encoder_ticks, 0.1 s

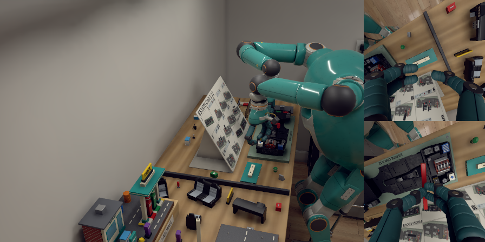R joints 113 32 -71 119 97 -91 52, 311 37 944, 0 -1 -100, 52 86 -1, 0, tips 0 -4 143, 12 7 146, -12 7 145. L joints 121 95 -93 127 -74 82 100, 387 290 972, -1 0 -100, 71 70 -1, 23, tips 0 21 129, 12 -19 131, -12 -19 131. Torso joints 429. Base. Camera 551 1495 1688, 9 -89 -46, -100 -7 -6
3329,2414,1241,3399,3150,1011,2642,0,0,-4,143,12,7,146,-12,7,145,3420,3128,990,3490,1211,2982,3180,23,0,21,129,12,-19,131,-12,-19,131,429,0,0,2048

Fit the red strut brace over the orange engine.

3344,2318,1237,3318,3133,1012,2507,0,0,11,134,12,-4,140,-12,-4,140,3420,3128,990,3490,1212,2982,3181,23,0,21,129,12,-19,131,-12,-19,131,429,0,0,2048
